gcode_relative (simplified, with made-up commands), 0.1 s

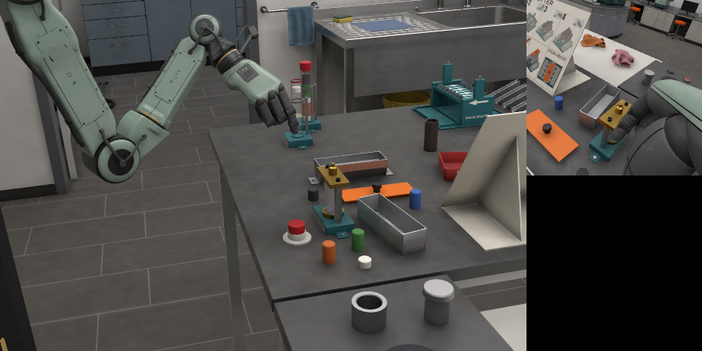R 551 -153 190, 39 -10 -92, -15 -99 5, 39, tips 20 16 149, 20 96 150, 8 53 90, -14 49 80. Base. Camera -282 -1165 647, 55 73 -41, 78 -62 -5

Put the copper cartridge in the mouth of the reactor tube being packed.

G91 G1 X-14.9 Y-17.8 Z-3.4 A-0.1 B-1.2 C-2.7 S39.1
